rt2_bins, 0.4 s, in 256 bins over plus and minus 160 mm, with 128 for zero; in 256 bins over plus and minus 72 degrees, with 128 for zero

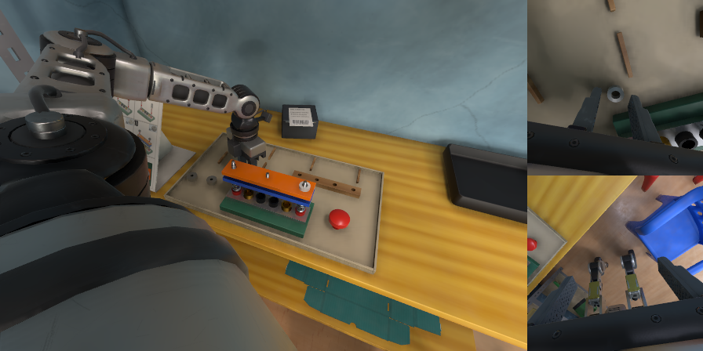R 393 -91 332, 0 0 -100, 0 -100 0, 110. L 353 492 38, 0 0 -100, 1 -100 0, 37. Base. Head 53 45. Camera 89 65 508, 43 57 -70, 80 -60 0

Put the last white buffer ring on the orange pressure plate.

0 128 128 128 128 128 128 0 127 127 117 128 128 128 168 128 128 128 128 128
